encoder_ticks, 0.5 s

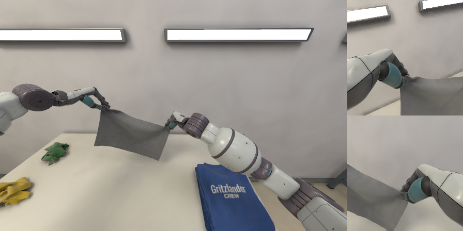R joints 65 33 -50 117 25 -66 78, 732 36 1120, 27 55 -79, 96 -9 27, 0, tips 21 49 154, 31 63 155, 4 60 154. L joints 89 79 -66 109 82 -31 30, 740 370 1252, 38 -42 -83, -89 9 -45, 0, tips 19 -49 153, 30 -64 155, 4 -62 155. Torso joints 525. Base. Head 0 30. Camera 172 0 1524, 87 0 -50, 0 -100 0
2782,2423,1478,3379,2333,1301,2932,0,21,49,154,31,63,155,4,60,154,3063,2948,1301,3290,2976,1692,2387,0,19,-49,153,30,-64,155,4,-62,155,525,0,0,2048,2048,2389

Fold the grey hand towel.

2894,2405,1425,3388,2322,1127,2854,0,26,88,136,28,37,143,7,48,148,3013,2955,1285,3278,2987,1718,2416,0,26,-86,136,28,-36,142,7,-50,148,524,0,0,2048,2048,2389
